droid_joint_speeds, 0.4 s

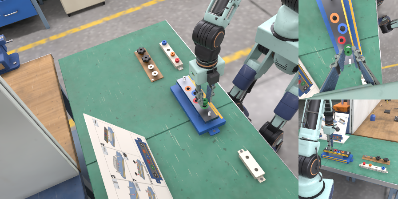R joints 14 27 19 105 -11 49 -66, 507 5 105, 0 0 -100, -97 25 0, 23. Torso joints 328. Camera 927 397 841, -28 -56 -78, -79 59 -13

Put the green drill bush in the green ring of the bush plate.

[-0.02, 0.07, -0.02, 0.04, -0.03, -0.11, 0.02, 1.00, 0.000]
